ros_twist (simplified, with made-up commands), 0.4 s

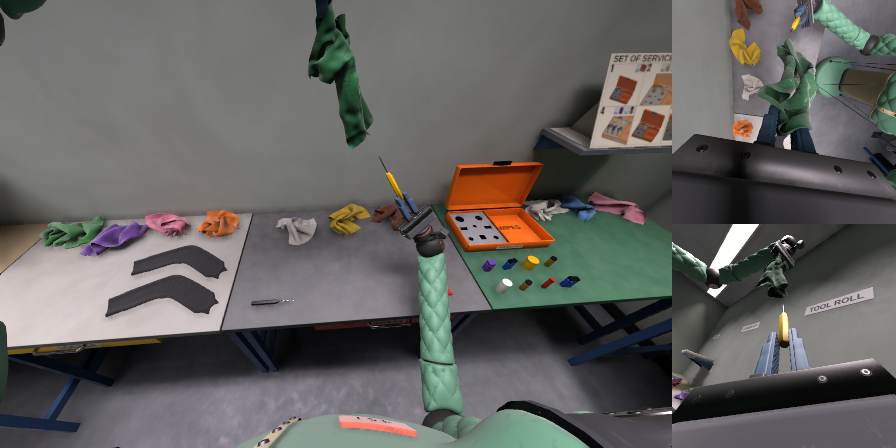R 663 -253 1163, 28 55 79, 43 -81 41, 15. L 698 -36 1546, -1 -9 -100, -100 9 0, 18. Base. Head -5 44. Camera 145 -8 1581, 71 -6 -70, -9 -100 0

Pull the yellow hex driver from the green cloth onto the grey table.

right_twist: {linear: {x: -0.039, y: -0.078, z: -0.036}, angular: {x: -0.22, y: 0.53, z: 0.07}}
right_gripper: {position: 0.007}
left_twist: {linear: {x: 0.000, y: -0.002, z: 0.000}, angular: {x: 0.00, y: 0.00, z: 0.00}}
left_gripper: {position: 0.009}
cmd_vel: {linear: {x: 0.000, y: 0.000}, angular: {z: 0.000}}
head: {pan: 0.00, tilt: 0.00}
